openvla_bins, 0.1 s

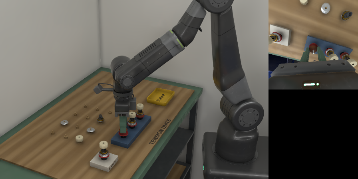R -39 133 1293, 0 89 45, 6 -45 89, 27. Camera 780, 0 -89 -46

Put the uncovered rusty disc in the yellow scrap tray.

128 116 124 128 130 129 44
